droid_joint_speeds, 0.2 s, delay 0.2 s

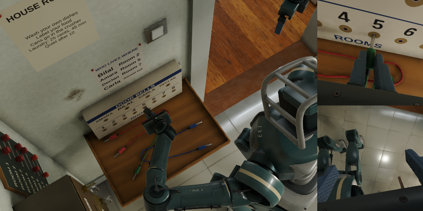R joints 22 139 13 107 -32 106 -158, 247 -335 437, 0 0 -100, 0 -100 0, 110. L joints 100 44 -121 110 -141 37 73, 551 134 75, 65 -30 -70, -42 -91 0, 13. Torso joints 306. Base. Camera 108 535 1536, 28 -29 -92, -82 -57 -7

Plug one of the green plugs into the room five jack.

[-0.02, 0.00, 0.00, -0.01, -0.01, -0.01, -0.01, 0.00, -0.02, -0.18, 0.03, -0.25, 0.16, -0.07, -0.09, 1.00, 0.000, 0.000, 0.000, 0.00]
